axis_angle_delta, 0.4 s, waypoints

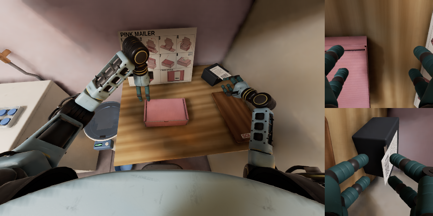R 584 -379 942, 90 23 -38, 37 9 93, 27, tips 18 -21 131, 19 22 131, -19 21 131, -19 -21 131. L 491 88 984, 13 1 -99, 99 5 13, 92, tips 18 54 131, 19 -54 131, -19 -54 131, -19 53 131. Base. Head 0 58. Camera 122 -1 1402, 53 0 -85, 0 -100 0

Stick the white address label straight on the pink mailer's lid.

right position: 4.4 -0.5 -0.6; gripper: 1.3; thumb: 0.0 0.8 0.0; index: 0.0 -0.6 0.0; middle: 0.0 -0.9 0.0; ring: 0.0 0.8 0.0
left position: 0.0 0.0 -0.1; thumb: 0.0 0.0 0.1; index: 0.0 0.0 0.0; middle: 0.0 0.0 0.0; ring: 0.0 0.0 0.0
base: 0.0 0.0 0.0
